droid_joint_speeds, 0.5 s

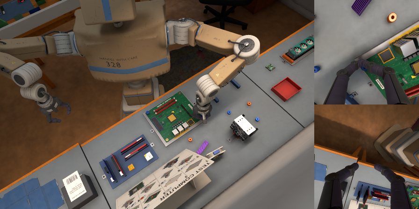R joints 140 51 -123 129 -77 26 28, 310 -329 992, 0 0 -100, -71 70 0, 38, tips 0 -28 146, 0 27 147. L joints 111 53 -126 124 -66 -3 -114, 323 342 842, 3 0 -100, 0 -100 0, 0, tips 0 -4 139, 0 -10 147. Torso joints 468. Base. Camera 762 172 1866, -47 -4 -88, 6 99 -8

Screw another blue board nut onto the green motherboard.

[-0.02, -0.02, -0.01, -0.03, 0.00, 0.00, -0.02, 0.70, 0.000, 0.000, 0.000, 0.000, 0.000, 0.000, -0.02, -0.05, 0.02, -0.15, 0.01, 0.07, -0.09, 1.00, 0.000, 0.000, 0.000, 0.000, 0.000, 0.000, 0.000, -0.001, 0.000, 0.001]
